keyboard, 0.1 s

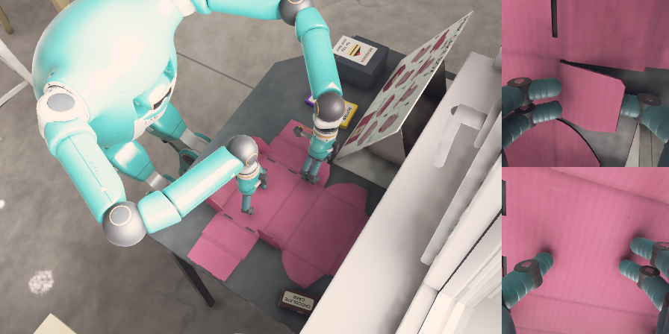R -116 1166 592, 2 100 0, 30 0 95, 67, tips 0 -39 144, 12 49 145, -12 40 146. L 52 1175 664, -14 97 -20, 54 24 80, 39, tips 0 29 129, 12 -28 131, -12 -28 131. Base. Camera 1185, -9 86 51, 99 11 0

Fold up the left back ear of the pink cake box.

R> z7 L> a4 r8 s5 k1 x1
